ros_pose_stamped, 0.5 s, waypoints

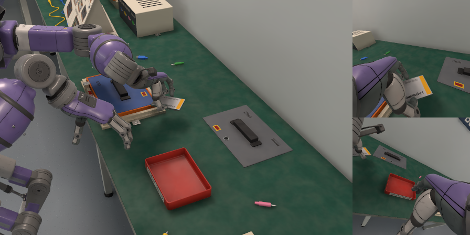R 498 -306 174, 0 0 -100, 100 0 0, 96, tips 15 -12 123, 21 106 124, 4 106 125, -13 107 122. L 661 -18 65, 40 -13 -91, -35 -94 -2, 32, tips 15 -15 109, 16 -79 109, 6 -45 63, -10 -43 56. Base. Camera 647 -1016 768, 3 80 -61, 100 -5 -2
right_pose: {position: {x: 0.4975, y: -0.3060, z: 0.1739}, orientation: {x: 0.707, y: 0.707, z: -0.001, w: 0.000}}
right_gripper: {position: 0.0960}
right_thumb: {thumb_x: 0.0150, thumb_y: -0.0120, thumb_z: 0.1231}
right_index: {index_x: 0.0211, index_y: 0.1056, index_z: 0.1242}
right_middle: {middle_x: 0.0040, middle_y: 0.1063, middle_z: 0.1253}
right_ring: {ring_x: -0.0125, ring_y: 0.1067, ring_z: 0.1216}
left_pose: {position: {x: 0.6613, y: -0.0177, z: 0.0646}, orientation: {x: 0.961, y: -0.175, z: 0.214, w: 0.028}}
left_gripper: {position: 0.0318}
left_thumb: {thumb_x: 0.0148, thumb_y: -0.0150, thumb_z: 0.1087}
left_index: {index_x: 0.0156, index_y: -0.0788, index_z: 0.1088}
left_middle: {middle_x: 0.0061, middle_y: -0.0447, middle_z: 0.0629}
left_ring: {ring_x: -0.0101, ring_y: -0.0431, ring_z: 0.0557}
base: {forward: 0.0000, left: 0.0000, turn_left: 0.000}

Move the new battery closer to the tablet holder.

right_pose: {position: {x: 0.4974, y: -0.3062, z: 0.1741}, orientation: {x: 0.707, y: 0.707, z: 0.000, w: 0.000}}
left_pose: {position: {x: 0.6528, y: -0.0927, z: 0.0205}, orientation: {x: 0.957, y: -0.191, z: 0.214, w: 0.033}}
left_gripper: {position: 0.0165}
left_thumb: {thumb_x: 0.0150, thumb_y: -0.0250, thumb_z: 0.1067}
left_index: {index_x: 0.0177, index_y: -0.0681, index_z: 0.1058}
left_middle: {middle_x: 0.0061, middle_y: -0.0448, middle_z: 0.0629}
left_ring: {ring_x: -0.0101, ring_y: -0.0427, ring_z: 0.0559}
base: {forward: -0.0002, left: -0.0001, turn_left: 0.000}
